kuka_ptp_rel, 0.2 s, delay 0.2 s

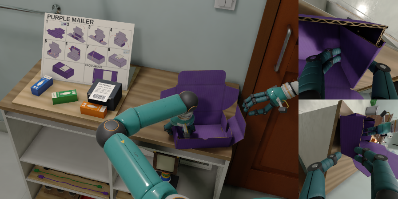R joints 104 58 -48 68 120 -77 -68, 650 -99 114, 2 76 -65, -16 64 75, 31, tips 0 -26 146, 12 23 147, -12 23 147. L joints 113 65 -72 101 77 -83 -20, 610 175 21, 31 3 -95, -12 99 -1, 38, tips 0 29 145, 12 -25 145, -12 -27 147. Torso joints 303. Base. Camera -350 329 995, 76 -2 -64, 0 -100 4

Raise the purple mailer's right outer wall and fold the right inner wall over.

R: PTP_REL {A1 1.65, A2 -1.11, A3 -3.61, A4 1.81, A5 -0.99, A6 3.08, A7 2.25}
R: GRIP(30.4)
L: PTP_REL {A1 0.06, A2 0.01, A3 0.02, A4 0.01, A5 0.03, A6 -0.06, A7 0.00}
L: GRIP(38.7)
